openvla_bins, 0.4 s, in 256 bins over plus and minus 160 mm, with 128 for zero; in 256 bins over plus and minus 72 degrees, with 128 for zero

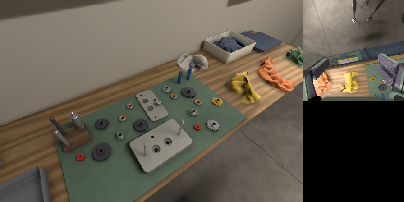R 603 15 430, -1 66 75, -94 25 -23, 120. Base. Camera 1421, 1 -66 -75

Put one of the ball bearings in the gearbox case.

128 128 128 128 128 128 255 163 169 134
